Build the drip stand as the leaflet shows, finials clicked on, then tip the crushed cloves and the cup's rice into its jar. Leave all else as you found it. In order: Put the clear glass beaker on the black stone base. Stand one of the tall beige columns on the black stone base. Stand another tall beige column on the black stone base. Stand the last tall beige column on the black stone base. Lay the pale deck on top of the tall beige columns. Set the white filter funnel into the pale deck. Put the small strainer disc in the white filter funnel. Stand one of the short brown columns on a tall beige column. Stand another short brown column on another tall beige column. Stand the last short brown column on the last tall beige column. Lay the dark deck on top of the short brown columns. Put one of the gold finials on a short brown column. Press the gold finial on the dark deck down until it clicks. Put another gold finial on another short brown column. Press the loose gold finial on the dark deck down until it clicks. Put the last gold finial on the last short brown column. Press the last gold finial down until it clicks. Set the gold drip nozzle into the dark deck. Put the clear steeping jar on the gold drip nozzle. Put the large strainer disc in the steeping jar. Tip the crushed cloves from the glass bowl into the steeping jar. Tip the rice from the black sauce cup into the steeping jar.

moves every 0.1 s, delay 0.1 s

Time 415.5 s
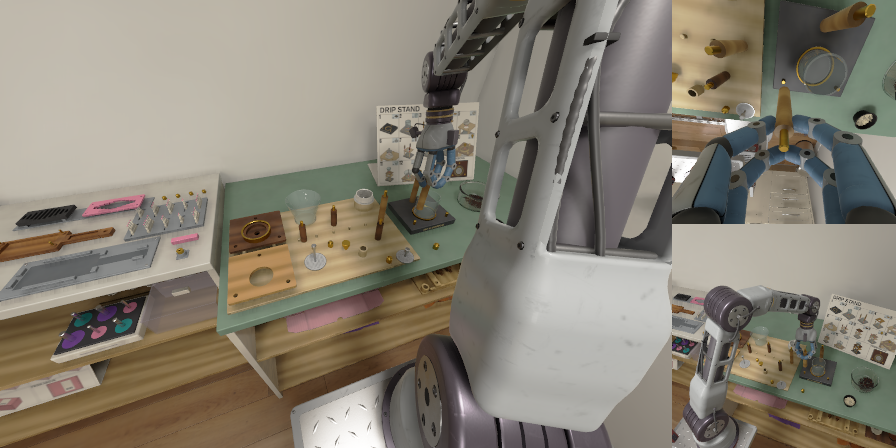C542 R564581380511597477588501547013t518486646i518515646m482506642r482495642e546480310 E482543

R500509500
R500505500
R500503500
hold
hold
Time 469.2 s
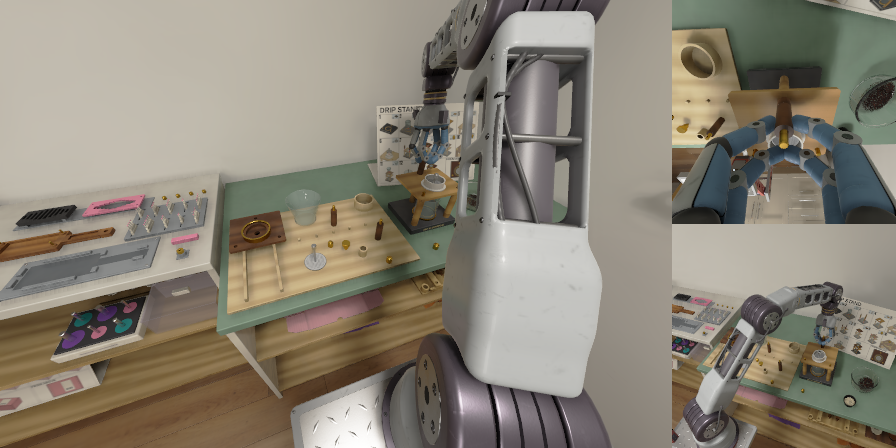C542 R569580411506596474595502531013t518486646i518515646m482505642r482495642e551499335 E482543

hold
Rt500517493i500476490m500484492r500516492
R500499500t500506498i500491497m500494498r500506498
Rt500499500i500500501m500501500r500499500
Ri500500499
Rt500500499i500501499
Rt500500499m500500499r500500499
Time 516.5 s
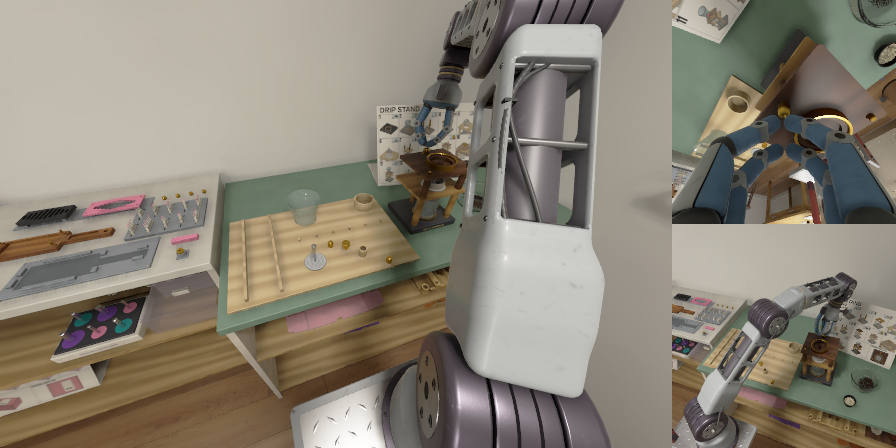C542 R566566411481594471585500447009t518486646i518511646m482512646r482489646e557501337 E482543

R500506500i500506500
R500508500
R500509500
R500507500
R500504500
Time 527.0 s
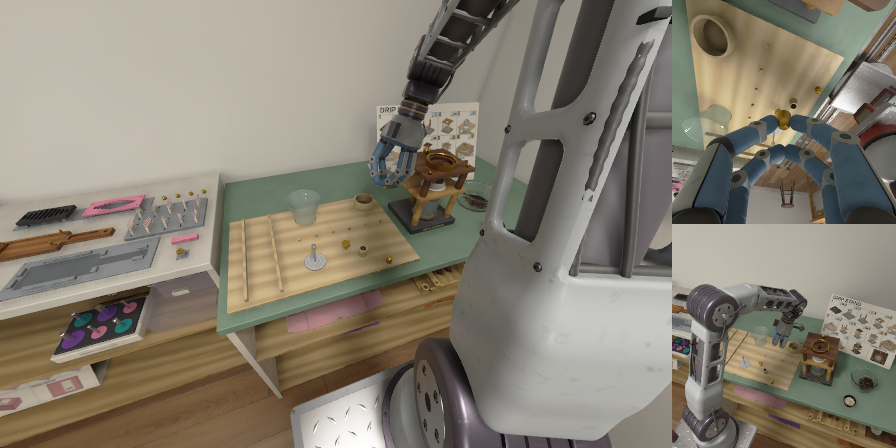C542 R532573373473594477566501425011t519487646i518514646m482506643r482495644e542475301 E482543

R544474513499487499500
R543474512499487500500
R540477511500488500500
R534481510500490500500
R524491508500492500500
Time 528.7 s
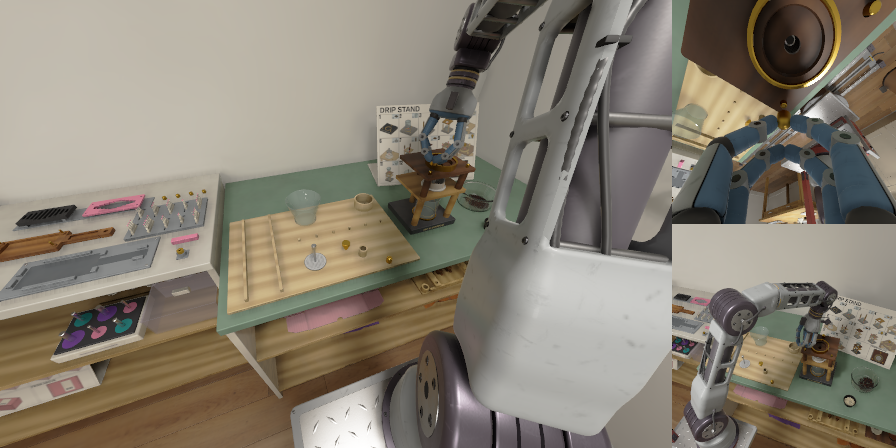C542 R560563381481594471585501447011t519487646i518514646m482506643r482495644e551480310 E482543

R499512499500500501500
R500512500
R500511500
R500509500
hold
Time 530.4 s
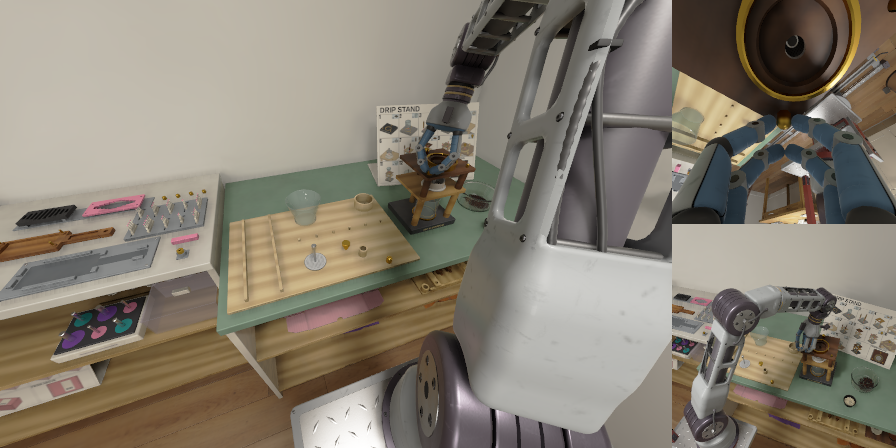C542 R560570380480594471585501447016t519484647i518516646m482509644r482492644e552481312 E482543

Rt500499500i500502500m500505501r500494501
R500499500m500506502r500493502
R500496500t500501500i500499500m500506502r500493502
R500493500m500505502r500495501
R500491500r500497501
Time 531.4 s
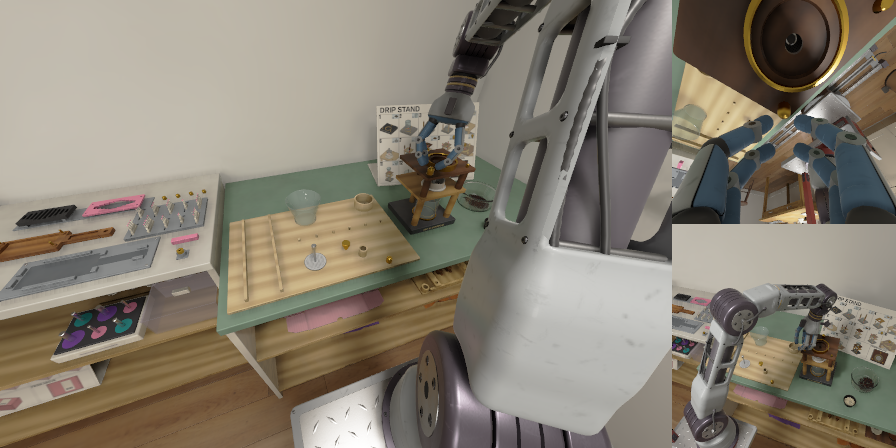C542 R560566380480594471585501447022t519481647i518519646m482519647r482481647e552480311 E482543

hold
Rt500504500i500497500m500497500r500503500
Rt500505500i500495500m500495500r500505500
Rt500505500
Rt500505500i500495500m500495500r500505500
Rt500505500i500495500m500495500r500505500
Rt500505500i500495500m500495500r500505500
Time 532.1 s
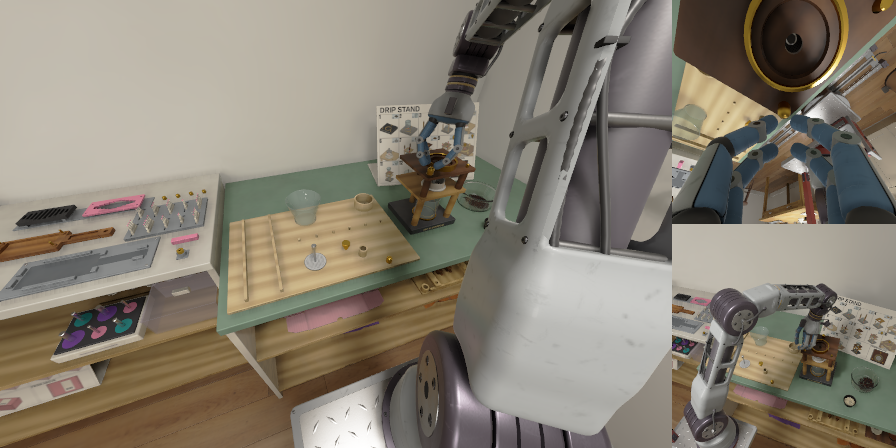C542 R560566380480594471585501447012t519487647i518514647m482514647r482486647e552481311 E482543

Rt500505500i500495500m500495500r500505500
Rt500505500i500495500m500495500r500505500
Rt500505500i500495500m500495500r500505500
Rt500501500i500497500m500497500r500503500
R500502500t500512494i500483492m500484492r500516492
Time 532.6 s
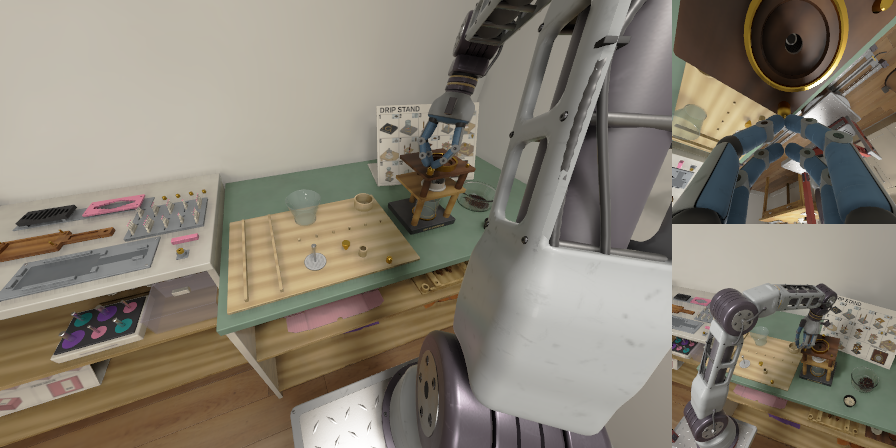C542 R560566380480594471585501447000t519494647i518508647m482508647r482492647e552481311 E482543

R501505500t500518490i500474486m500475486r500525486
R501508500t500522487i500470481m500470481r500530481
R500511500t500515492i500480489m500480489r500520489
R499514499t500517491i500476487m500477487r500524487
R499516499t500526483i500464475m500465474r500535474
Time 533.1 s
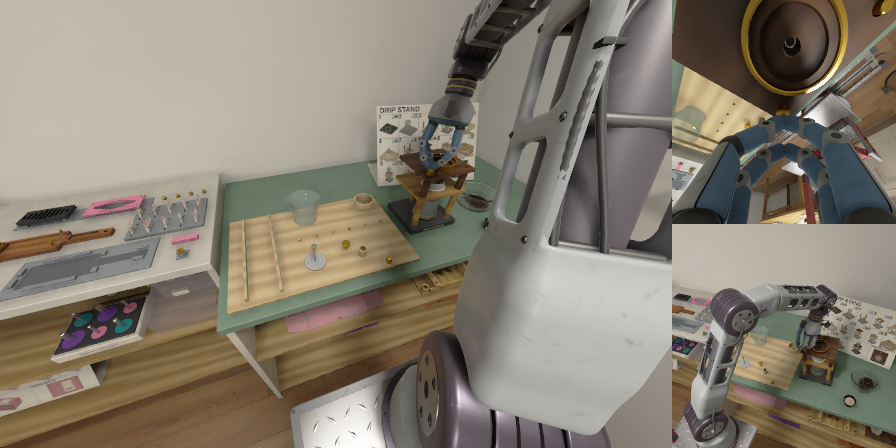C542 R560567381480594471585501447000t519496646i518505646m482505646r482495646e552481311 E482543

R499518498t500523487i500469481m500469480r500531480
Rt500518490i500474486m500475485r500525485
Rt501514494i500481492m500481490r500519490
Rt501511496i500488496m500487494r500513494
Rt501507498i500494500m500493497r500507497
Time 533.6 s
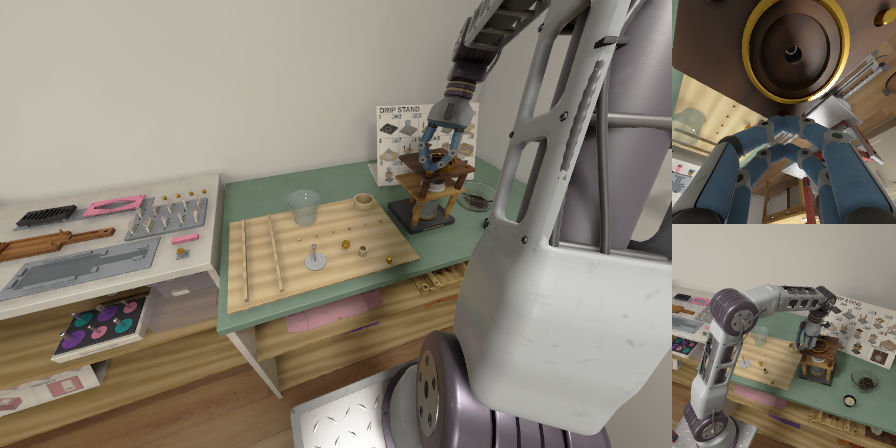C542 R560568381481594473585502447000t518495646i518504644m482505646r482495646e552481311 E482543

Rt501508497
R499509498t500508496i500492498m500491496r500509496
R499507498t500509496i500490496m500490495r500511495
Ri500489495m500488494r500512494
Rt501510496i500487495m500487494r500513494
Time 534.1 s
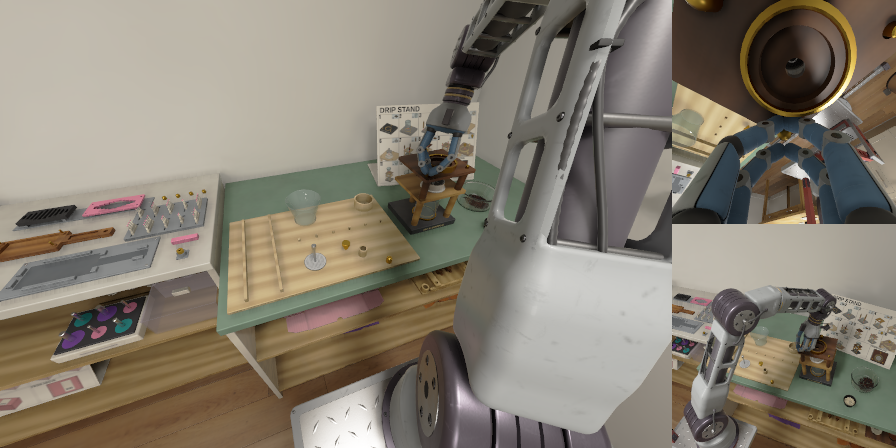C542 R560571381481594472585502447000t518495647i518506646m482506646r482494646e552481312 E482543

Rt501511495i500486494m500486493r500514493
Rt501512494i500485493m500485492r500516492
Rt501513494i500483492m500483492r500517492
R499504498i500482491m500482491r500518490
R499501498t501514493i500481490m500481490r500519490
R499495499t500515492i500480489m500480489r500520489
R500489499499500500500t500516492i500479489m500479489r500521489
R500486500t500517491i500478488m500478487r500522487
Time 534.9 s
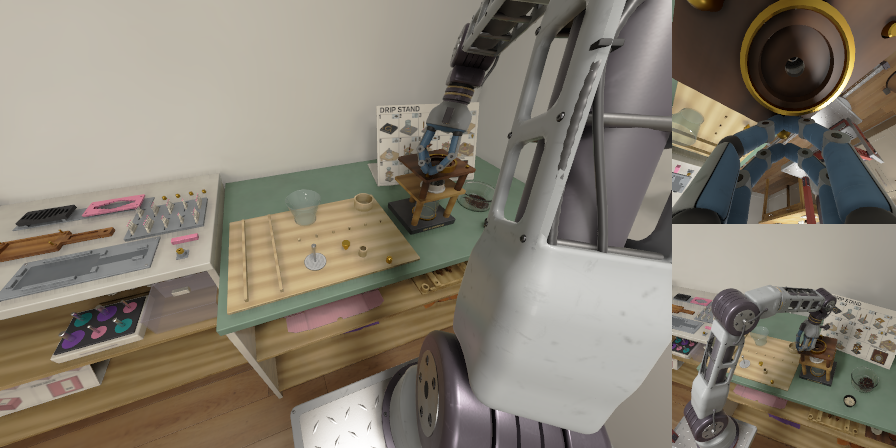C542 R560570380480594471585501447000t518495647i518505645m482505646r482495646e552481311 E482543

R500488500t500518490i500477487m500477486r500524486
R500493500t500519490i500476487m500476486
Rt500520489i500475486m500475485r500526485
Ri500474485m500474484r500527484
Rt500521488i500473484m500473483r500528483
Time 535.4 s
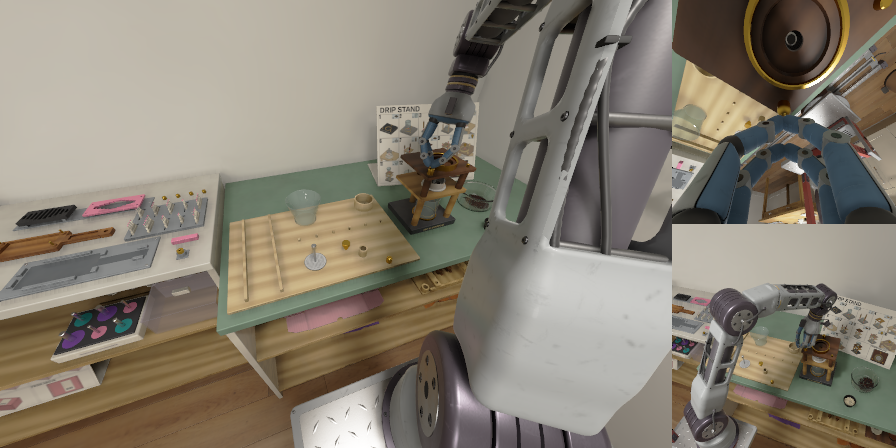C542 R560566380481594471585501447000t518495647i518505645m482505646r482495646e552480310 E482543

Rt500522487i500472483m500472482r500528482
Rt500516490i500478487m500478486r500522486
R500499501t500501496i500495496m500495495r500505495
R500500501t500487499i500512501m500512500r500488500
R500503500t500484500i500518502m500517501r500483501
R500506500i500517503m500515502
R500506500t500493501i500510501r500491501
R500507500t500499501m500503501
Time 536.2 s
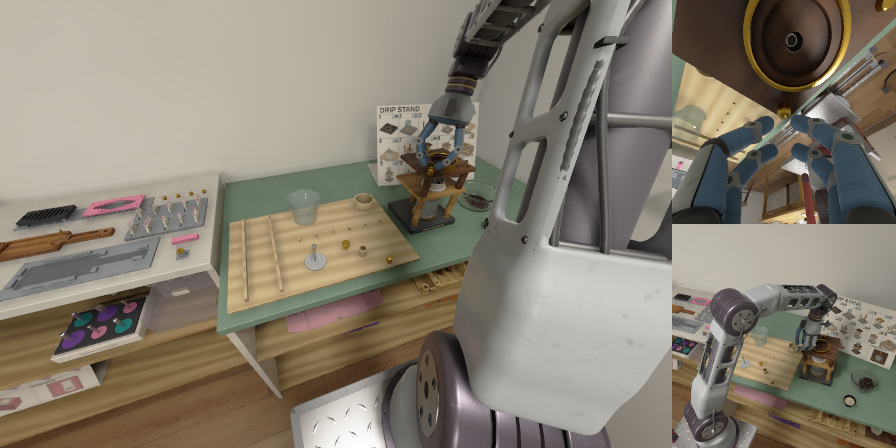C542 R560567381480594471585501447022t518480646i518518646m482518646r482482646e552481311 E482543

R500509499i500501500
R500509500i500499500m500499500r500501500
R500505500t500501500m500499500
R500502500
R500501500i500499500m500499500
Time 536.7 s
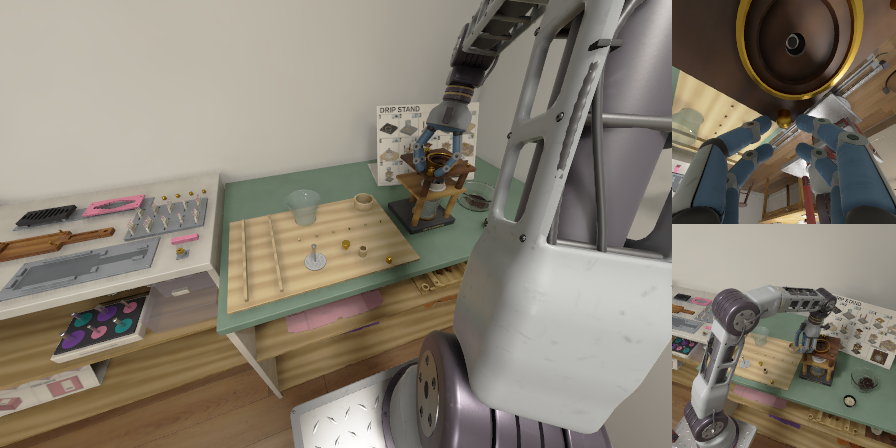C542 R560571380480594471585501447025t518479647i518521646m482521647r482479646e552481312 E482543

Rt500501500m500499500
hold
Rt500501500
Rt500504500i500496500m500496500r500503500
Rt500506500m500495500r500507500
Ri500495500m500495500r500504500
Rt500506500i500495500m500495500r500504500
Rt500501500i500495500m500495500r500504500
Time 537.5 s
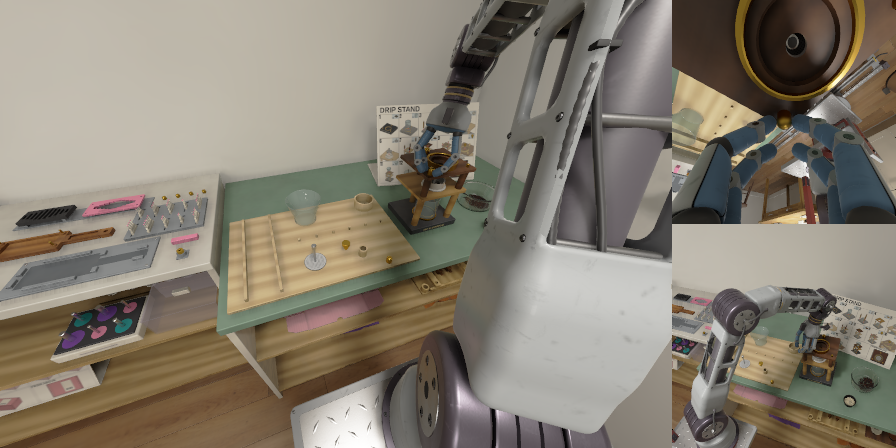C542 R560571380480594471585501447015t518485647i518517646m482516647r482484646e552481312 E482543

Ri500501500
Rt501504498i500495498m500497499r500503499
Rt501509497i500490496m500493497r500507497
Rt500511495i500485494m500489494r500510495
hold
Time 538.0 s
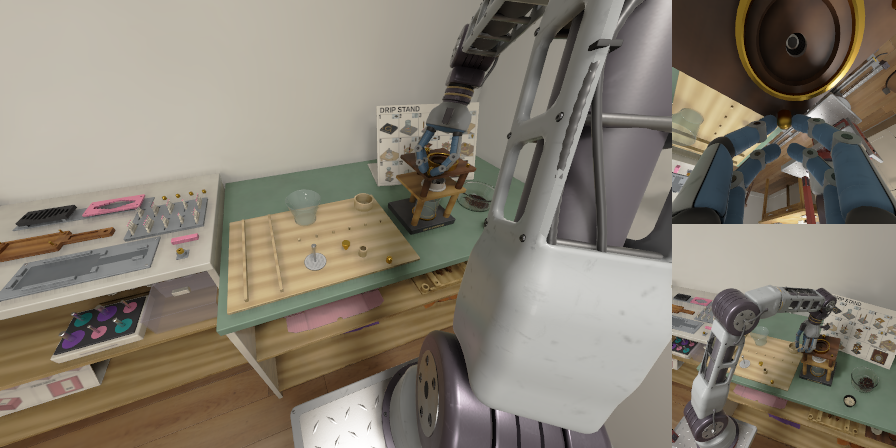C542 R560571380480594471585501447013t519486647i518516647m482510646r482489645e552481312 E482543

Rt500511496i500485494m500493497r500506497
Rt500510496m500495498
R500498500
R500496500
R500496500
R500497500
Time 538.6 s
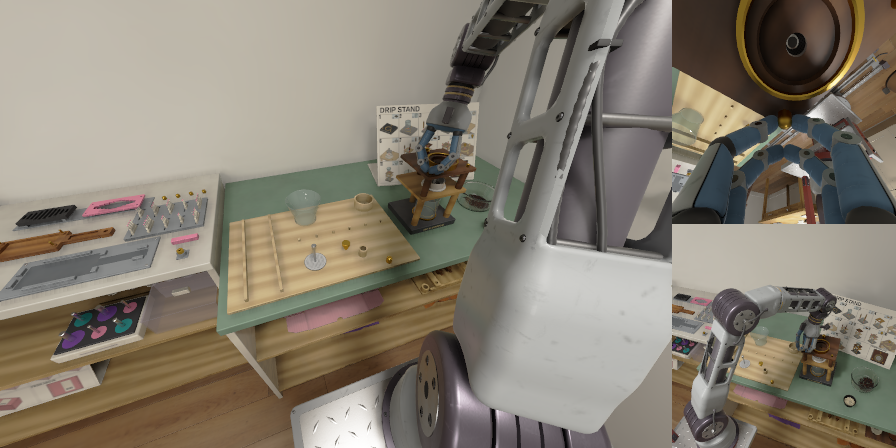C542 R560570380480594471585501447012t518487647i518515646m482505643r482493643e552481312 E482543

R500497500
hold
hold
hold
R500503500t500507498i500490497m500497499r500504499
R500506500t500502500i500498500m500499500r500501500
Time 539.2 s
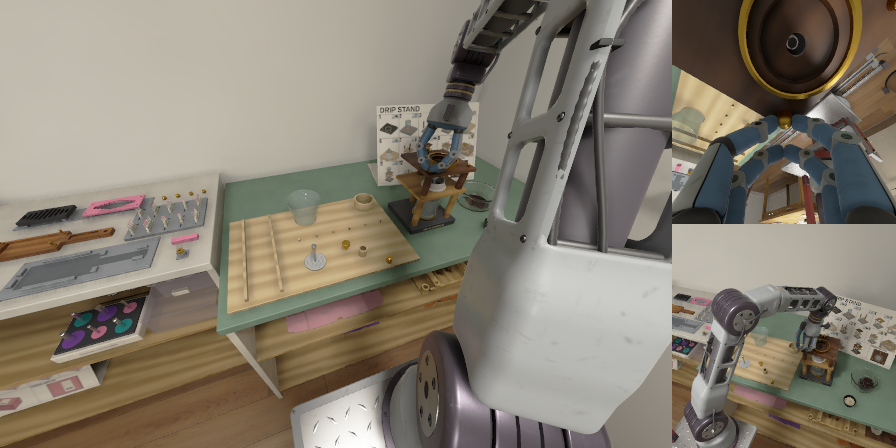C542 R560569381480594471585501447012t518487647i518515646m482505643r482493643e552481311 E482543

Rt500499500i500501500m500501500r500499500
hold
Rt500499499i500501499m500501499r500499499
Rm500501500r500499500
Rt500496500i500504500m500504500r500496500
Rt500493500i500507500m500511502r500490502
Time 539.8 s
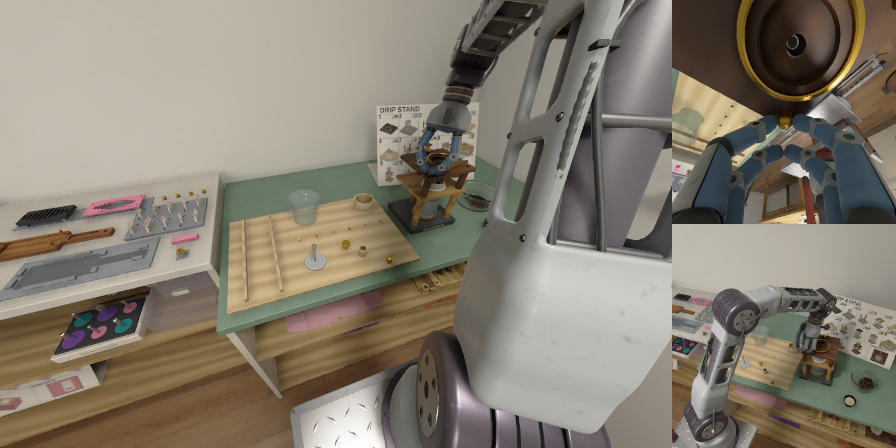C542 R560571381480594471585501447016t518485647i518517647m482507643r482491643e552481312 E482543

Rt500498500i500501500m500507502r500495502
R500495500t500497500i500503500m500509502r500492502
R499489498500499500500t500496500i500503500m500508502r500492502
R495488492500494500500i500503500m500508501
R490493484500488500500i500501500
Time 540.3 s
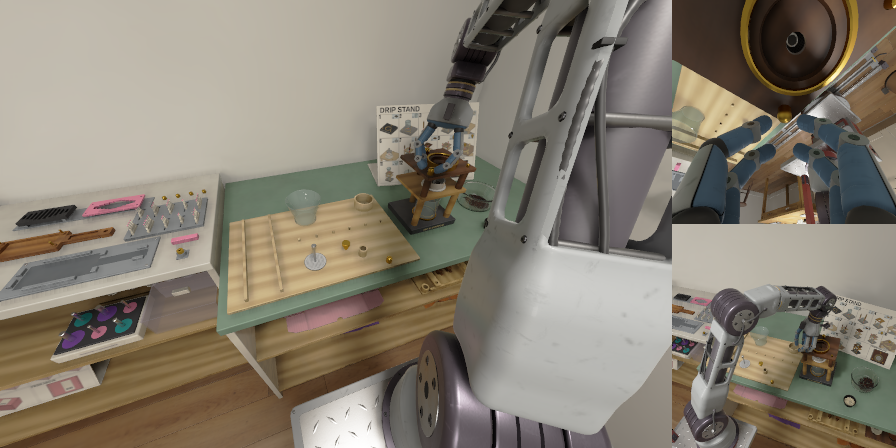C542 R560568380481594471586501448028t518478647i518523647m482519646r482480646e552481311 E482543

R483505474500485500500
R477516465500483500500
R474522461500482500500r500499500
R474523460500482500500
R474523460500482500500
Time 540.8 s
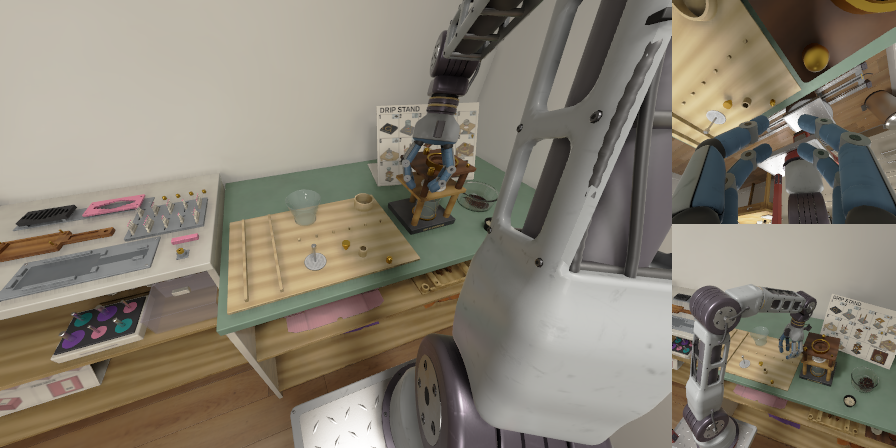C542 R550574364490594467597501475031t518477647i518523647m482523646r482477647e546475301 E482543

R475523461500482500500
R478527466500482500500
R483533473500482500500
R488539483500482500500
R493542491500483500500
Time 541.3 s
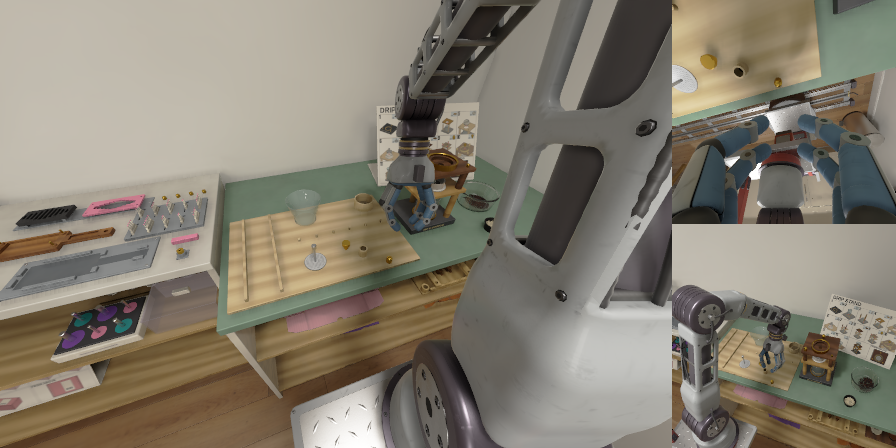C542 R539589346502594466600501508031t518476647i518523647m482523646r482477647e540472292 E482543

R497539496500486500500
R499533499500489500500
R499525500500492500500
R500519500500495500500
R500513500
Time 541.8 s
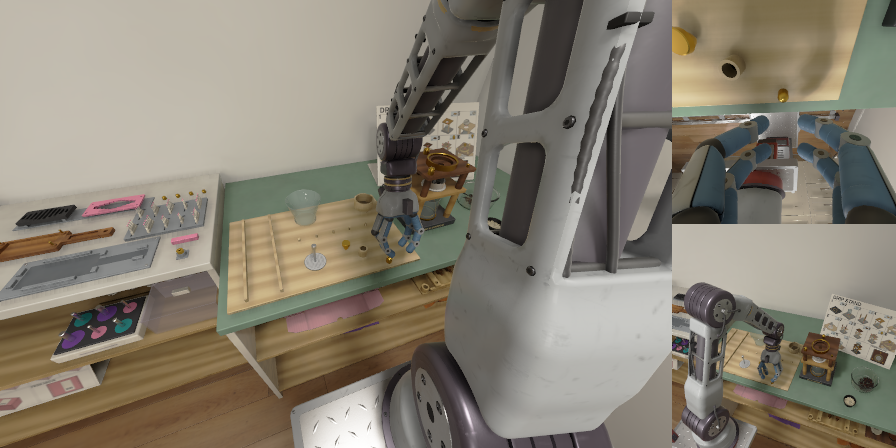C542 R538606344510594466596501530031t518476647i518523647m482523646r482477647e537476303 E482543

R500509501
R500505500
hold
hold
R500500500
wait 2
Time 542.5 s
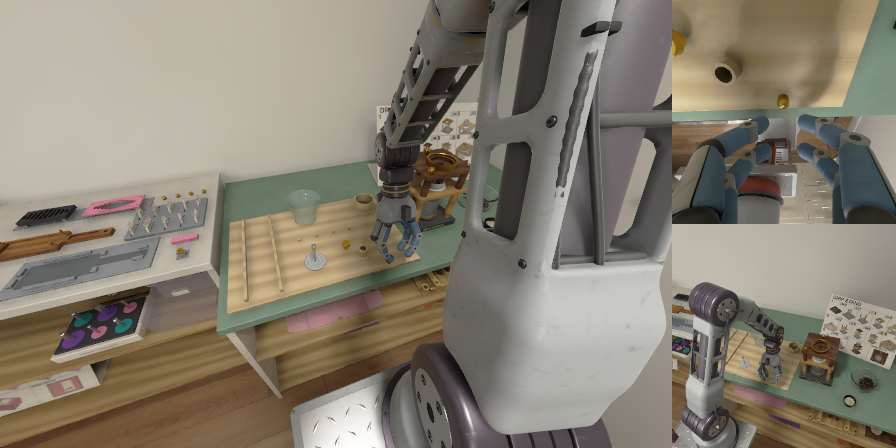C542 R538610344510594467595501530031t518476647i518523647m482523646r482477647e536478306 E482543

R500506500
R500512500
R499519500
R499520500
R500516500
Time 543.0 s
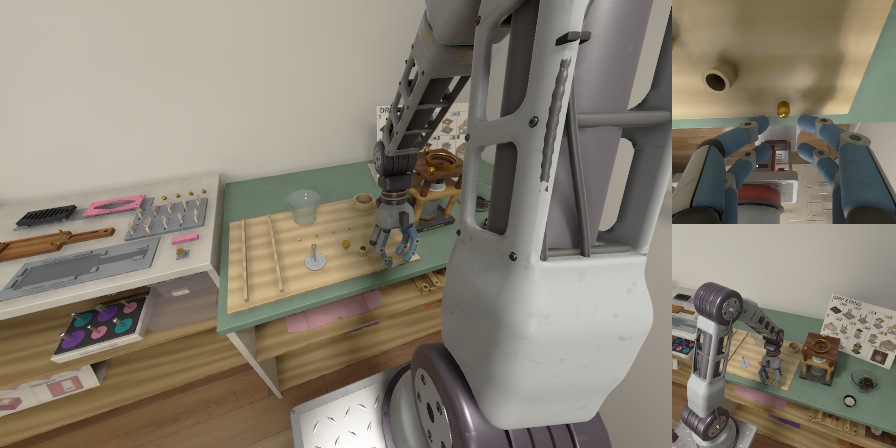C542 R538616344510594467595501530031t518476647i518523647m482523646r482477647e536479310 E482543

R501508500501499500500
hold
hold
hold
R500501500t500502500i500498500m500499500r500502500
Rt500506500i500495500m500495500r500505500
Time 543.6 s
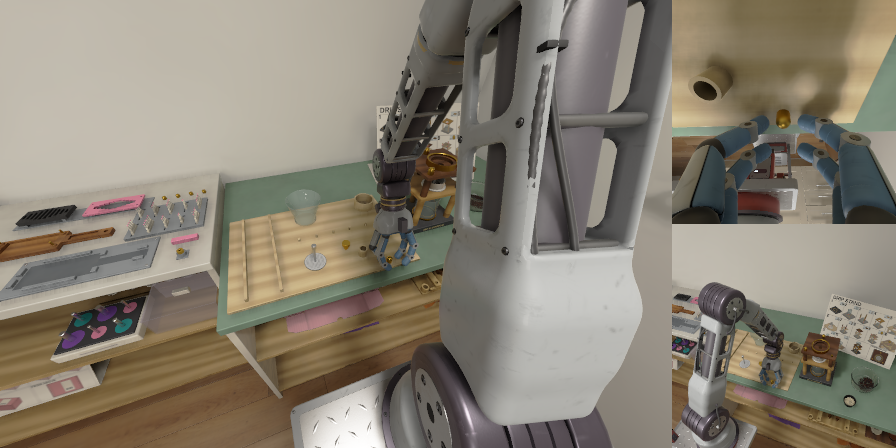C542 R538619344510594467595500531031t518477647i518523647m482523646r482477647e536481313 E482543

Rt500509500i500492500m500492500r500509500
Rt500511500i500489500m500489500r500511500
Rt500505500i500495500m500495500r500505500
Rt500502500i500495500m500495500r500505500
Rt500504498i500495498m500497499r500504498
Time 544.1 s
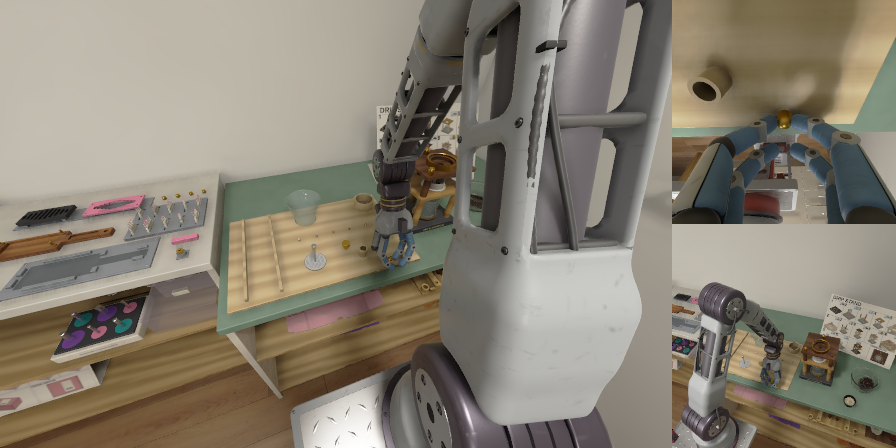C542 R538619344510594467595500531014t518486647i518516647m482514646r482487647e536481313 E482543

Rt500509496i500487495m500490496r500511495
Rt500515494i500481492m500484493r500517492
R500494500t500515493i500479490m500484492r500516492
R500486500m500488494
R500473500i500479490r500511495
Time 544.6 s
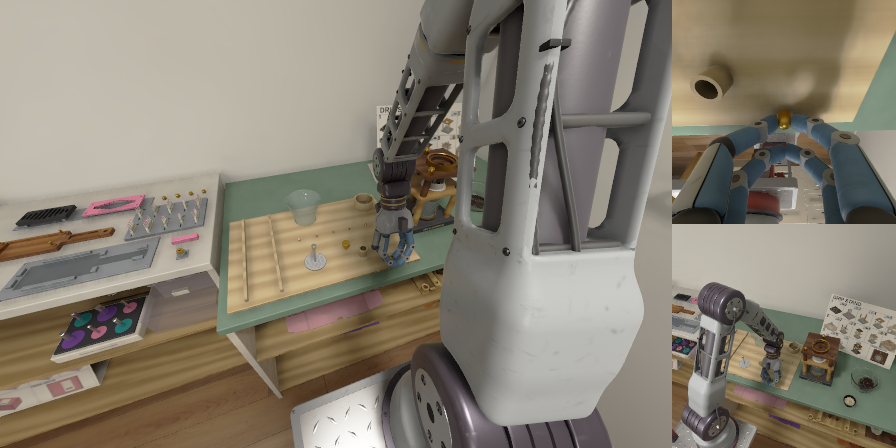C542 R538617344510594467595500531011t518487646i518515647m482506644r482495643e536481312 E482543

R501462501t500514494
R504452504500499500500
R508448507499497500500
R515448512499495500500
R522452518500492500500
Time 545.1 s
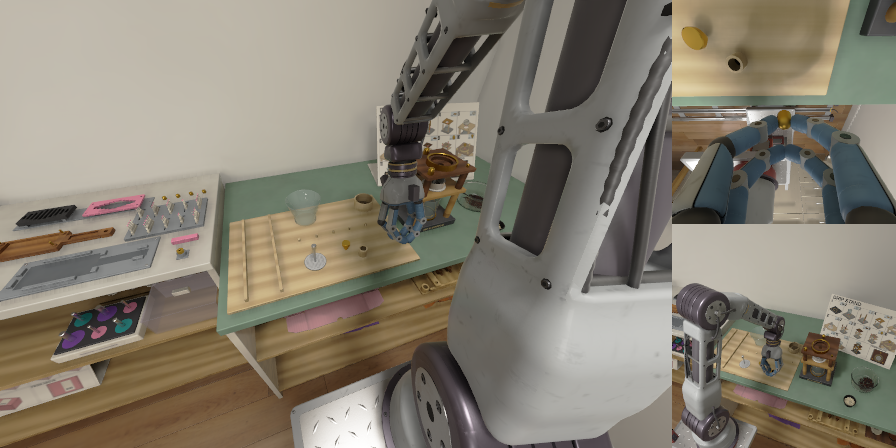C542 R540595347511594468594501534011t518487646i518514647m482506644r482495643e538474297 E482543

R529459524500490499500
R533465527500488499500
R537472531499487500500
R540476532500486500500
R541480534500485499500
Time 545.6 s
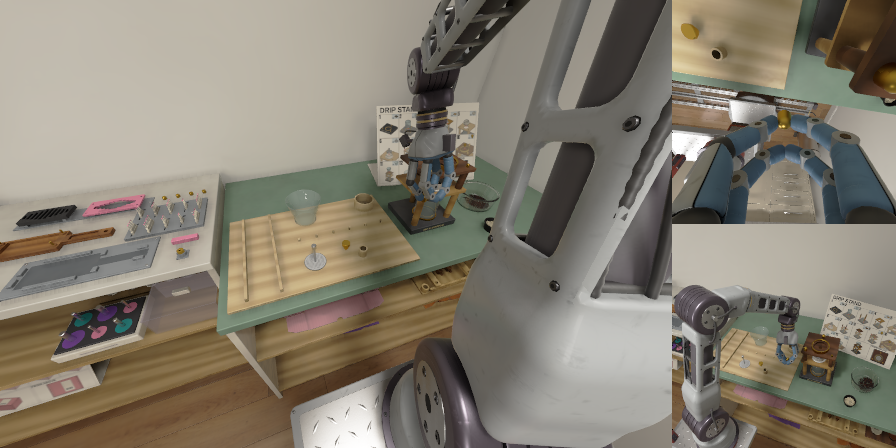C542 R557575361516594471585501552011t518487646i518514647m482506644r482495643e541473294 E482543

R541479533500485499500
R540480534500485500500
R540479533501485500500
R540480533501486499500
R539480531500486499500
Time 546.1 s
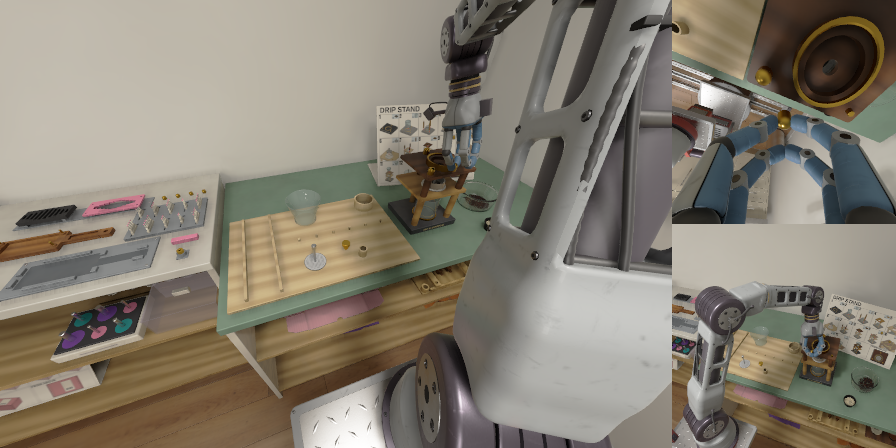C542 R579564378523594477568501573011t518487646i518514647m482506644r482495643e547477303 E482543

R535483528500487499500
R530487524500489500500
R520499517501493500500
R511510509501496499500
R504512503
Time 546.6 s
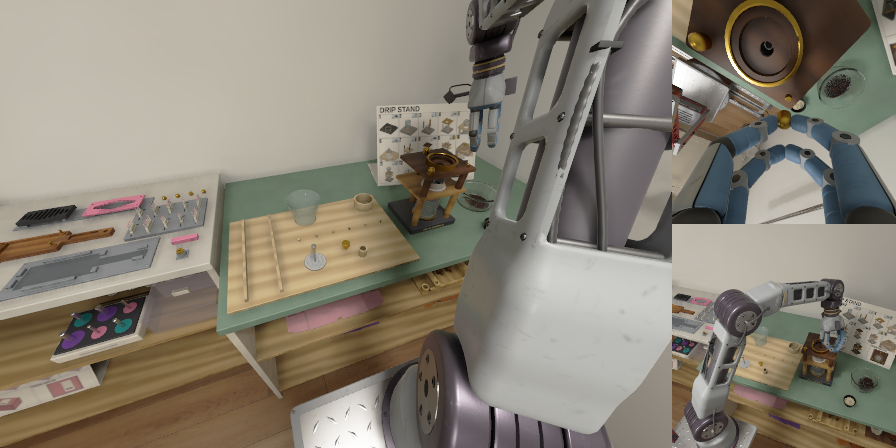C542 R594559391527595482554501584011t518487646i518514647m482506644r482495643e553482312 E482543

R501510501
R500506500500500500500
R500504500
hold
hold
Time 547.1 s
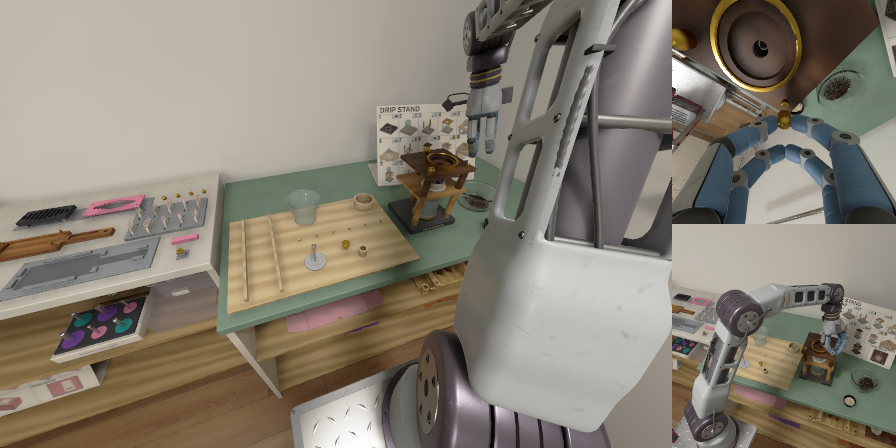C542 R595563391528594482553500585011t518487646i518514647m482506644r482495643e554482313 E482543

hold
R500504501
R501509501500500501500
R501513501
R501514500
R500512500
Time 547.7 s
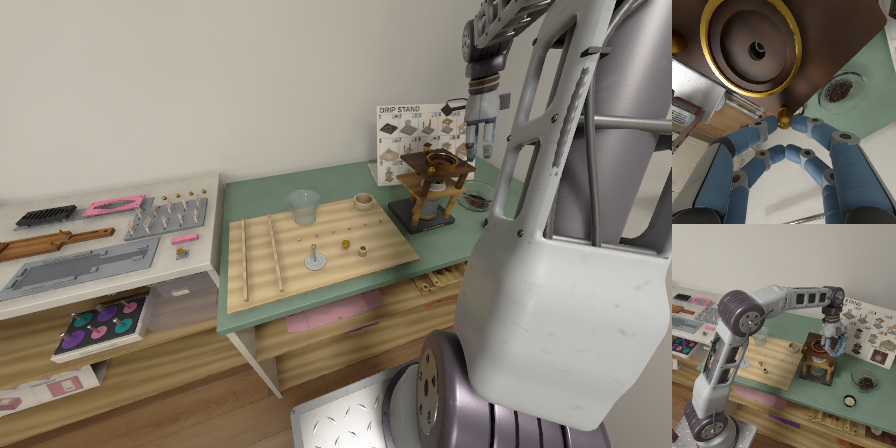C542 R595567392527595482553501585011t518487646i518514647m482506644r482495643e554483314 E482543

R500509500
hold
hold
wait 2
Rt500511496i500484493m500491496r500509496
Rt500504499i500494498m500497499r500503499
